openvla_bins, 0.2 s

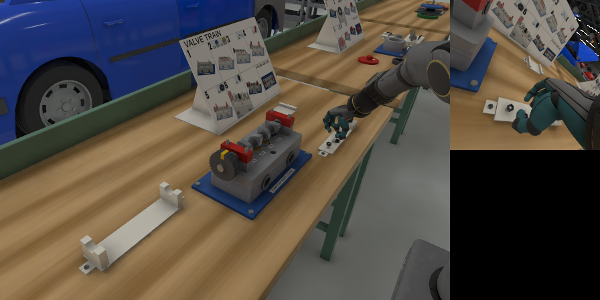R 315 -42 963, -2 83 55, -39 -52 76, 12, tips 14 22 90, 15 56 91, 5 37 63. Base. Camera 1388, 3 -83 -56

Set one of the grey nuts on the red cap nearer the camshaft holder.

125 135 133 129 126 128 37 128 128 128 128 128 128 128 128 128 128 128 128
